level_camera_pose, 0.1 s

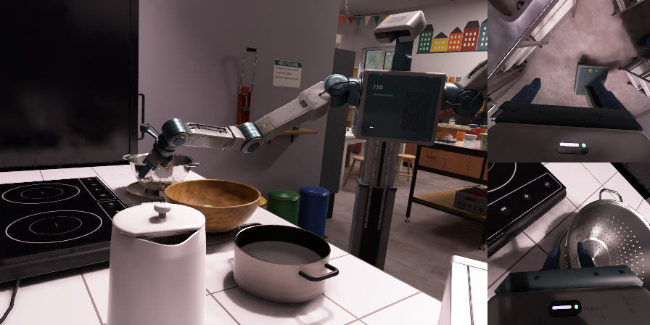R -322 309 1227, -55 74 38, 19 -34 92, 34. L 903 83 1011, 0 100 0, -98 0 20, 110. Camera 413, 1 20 98, 100 -7 0
R419577557445574538519466592034 L726521503500600500402500520110

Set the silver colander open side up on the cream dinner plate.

R420577556445574539519466592044
